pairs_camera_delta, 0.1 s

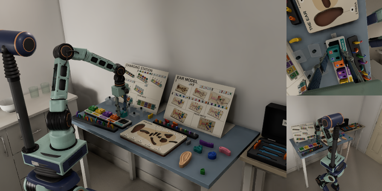R -136 100 1906, 5 91 41, -66 33 -67, 49. Base. Camera 935, -5 -92 -40

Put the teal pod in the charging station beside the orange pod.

position x=+6 y=+17 z=-4 rotation rx=-0.4 ry=+0.2 rz=-0.1 grip=-10
